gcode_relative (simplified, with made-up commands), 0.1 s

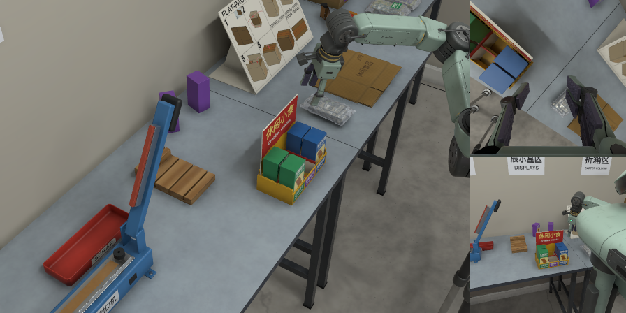R 704 -61 1004, 27 -5 -96, 64 -73 22, 64. Base. Camera 127 1309 2098, 38 -63 -68, -85 -53 1

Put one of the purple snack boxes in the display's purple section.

M100 (base) 2.1 -0.5 0.0
